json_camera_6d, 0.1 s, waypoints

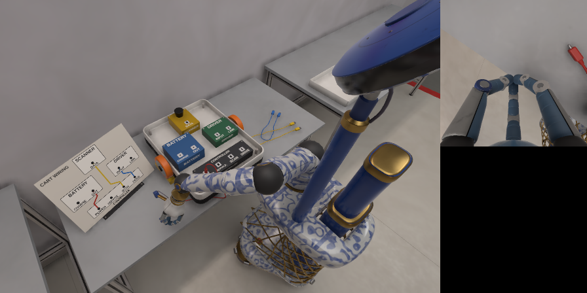R -221 321 1044, -35 74 58, 73 -17 66, 0, tips 0 -8 147, 6 4 147, -7 4 147. Base. Camera 1824, 1 -64 -76
{"arm": {"position": [-0.221, 0.321, 1.044], "rotation": [-0.586, -0.653, 0.480, 0.730, -0.169, 0.662], "gripper": 0.000, "thumb": [0.000, -0.008, 0.147], "index": [0.006, 0.004, 0.147], "middle": [-0.007, 0.004, 0.147]}, "base": [0.000, 0.000, 0.000]}

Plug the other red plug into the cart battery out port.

{"arm": {"position": [-0.225, 0.310, 1.058], "rotation": [-0.595, -0.648, 0.476, 0.724, -0.174, 0.667], "gripper": 0.028, "thumb": [0.000, -0.024, 0.147], "index": [0.021, 0.012, 0.147], "middle": [-0.021, 0.012, 0.147]}, "base": [0.000, 0.001, 0.000]}
